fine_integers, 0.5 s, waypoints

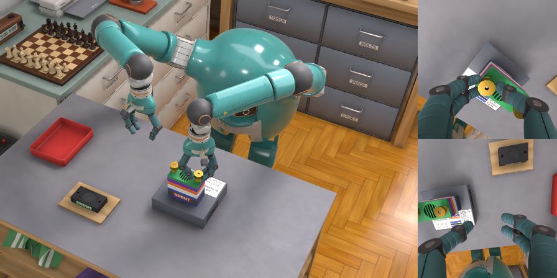R 514 -183 235, 1 0 -100, -24 -97 0, 45, tips 0 -32 145, 12 30 146, -12 30 146. L 559 6 168, 1 0 -100, 47 -88 0, 22, tips 0 21 145, 12 -18 146, -12 -18 147. Base. Camera 1637 357 1366, -70 -21 -68, -32 95 3
51352,-18313,23456,-31168,3793,-88,4479,0,-3150,14536,1152,3039,14642,-1152,3039,14642,55915,643,16770,-30462,-7558,-120,2155,0,2059,14539,1151,-1815,14636,-1152,-1797,14675,0,0,0

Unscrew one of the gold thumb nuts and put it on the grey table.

51452,-18250,23514,-31166,3793,-88,4532,0,-3268,14486,1152,3076,14648,-1152,3076,14648,55903,605,16787,-31050,-4601,-90,3046,0,2459,14539,1151,-2315,14636,-1151,-2297,14674,-39,-25,-1
